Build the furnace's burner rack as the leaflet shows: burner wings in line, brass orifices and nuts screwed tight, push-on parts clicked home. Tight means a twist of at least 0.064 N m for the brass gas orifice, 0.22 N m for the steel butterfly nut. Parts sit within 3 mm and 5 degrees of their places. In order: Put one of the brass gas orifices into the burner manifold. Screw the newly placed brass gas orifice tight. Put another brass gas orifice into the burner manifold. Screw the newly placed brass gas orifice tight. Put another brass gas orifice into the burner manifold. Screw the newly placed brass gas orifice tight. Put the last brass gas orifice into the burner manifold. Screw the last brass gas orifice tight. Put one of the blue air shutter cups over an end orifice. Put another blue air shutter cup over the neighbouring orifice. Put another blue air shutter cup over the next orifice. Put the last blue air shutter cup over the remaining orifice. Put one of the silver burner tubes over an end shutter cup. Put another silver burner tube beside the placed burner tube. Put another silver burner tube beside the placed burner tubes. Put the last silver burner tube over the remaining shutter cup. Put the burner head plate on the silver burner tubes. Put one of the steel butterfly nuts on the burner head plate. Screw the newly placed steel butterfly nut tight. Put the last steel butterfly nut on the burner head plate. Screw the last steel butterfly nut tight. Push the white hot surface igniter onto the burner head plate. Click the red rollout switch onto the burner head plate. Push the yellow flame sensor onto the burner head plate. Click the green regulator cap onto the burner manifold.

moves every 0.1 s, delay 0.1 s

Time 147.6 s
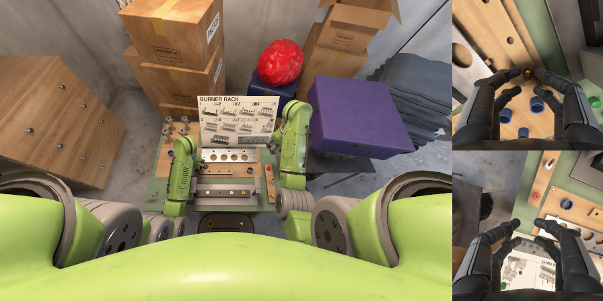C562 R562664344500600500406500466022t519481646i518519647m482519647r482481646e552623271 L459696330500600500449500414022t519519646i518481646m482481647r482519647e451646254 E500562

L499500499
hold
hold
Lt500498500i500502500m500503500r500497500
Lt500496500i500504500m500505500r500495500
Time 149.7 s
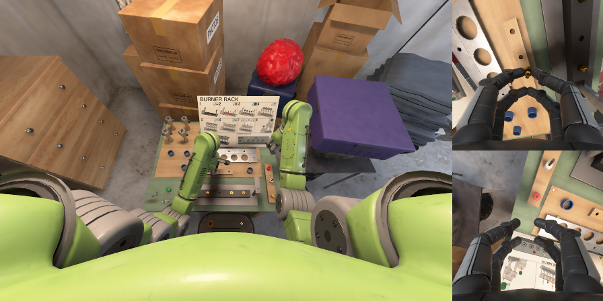C562 R562664344500600500406500466022t519481646i518519647m482519647r482481646e552623271 L486681321499600500475500403008t519512646i518488646m482495644r482505644e453645257 E500562

L508493449500485499500
L499499448499487499500m500518491r500482491e476495464
L495505453499489499500t500485493i500522490m500517491r500483491e474496467
L496512468499492500500i500521490e480498476
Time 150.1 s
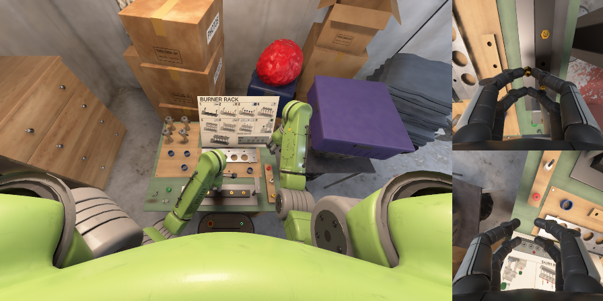C562 R562664344500600500406500466022t519481646i518519647m482519647r482481646e552624272 L488680301500600501495501400008t519512646i518488646m482495644r482505644e444644243 E500562

L498516484499496500500t500486493m500516491r500484491
L499512494
L500507498t500486494i500520491m500516492r500484492
L500503499
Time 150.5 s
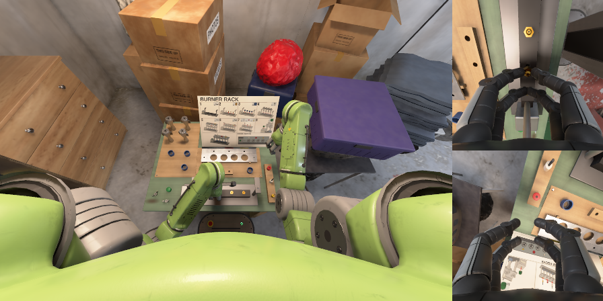C562 R562664344500600500406500466022t519481646i518519647m482519647r482481646e552623271 L488686297500600500499500400008t519512646i518488646m482495644r482505644e441644239 E500562

hold
Lr500485492
L499500499
Lt500487494i500519492m500515493r500485493
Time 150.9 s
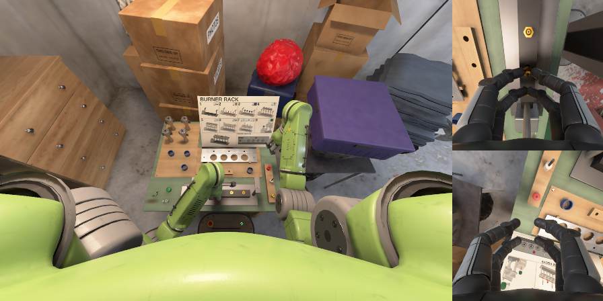C562 R562664344500600500406500466022t519481646i518519647m482519647r482481646e552623271 L488686297500600500498500400009t519512646i518488646m482495644r482505644e441644239 E500562

hold
hold
Li500518492m500514493r500486493
Lt500488494m500513493r500487493
hold
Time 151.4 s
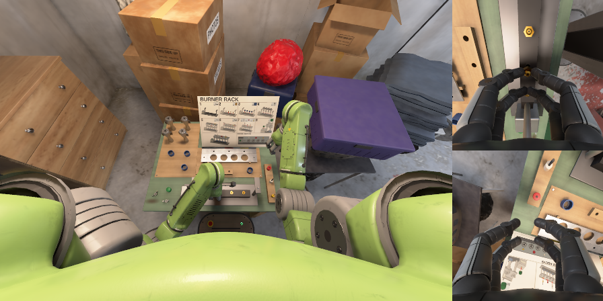C562 R562664344500600500406500466022t519481646i518519647m482519647r482481646e552623271 L487686297500600500498500400009t519512646i518488646m482494645r482505645e441644239 E500562

Lt500488495i500517493
hold
Li500518492m500514493r500486493
hold
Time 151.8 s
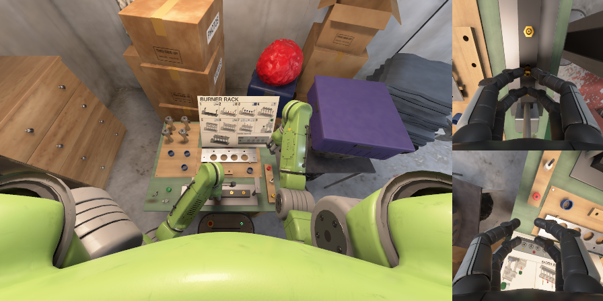C562 R562664344500600500406500466022t519481646i518519647m482519647r482481646e552623271 L487686297500600500498500400009t519512646i518488646m482494645r482505645e441644239 E500562

L500501499500499500500
L500503498m500513494r500487494
L500504498
L499504499i500517493m500512494r500488494
L499504499t500489495
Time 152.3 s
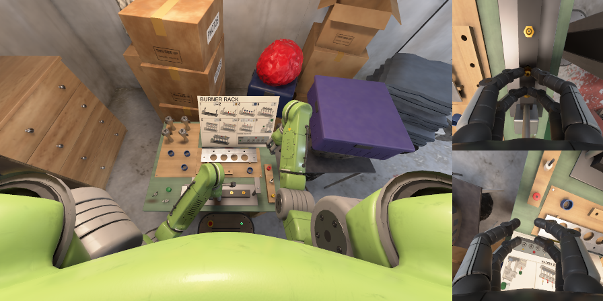C562 R562664344500600500406500466022t519481646i518519647m482519647r482481646e552623271 L488687297500600500499500400009t519512646i518488646m482494645r482505645e441644239 E500562

L500504499i500516493
L500503499
L500502499
L500502499
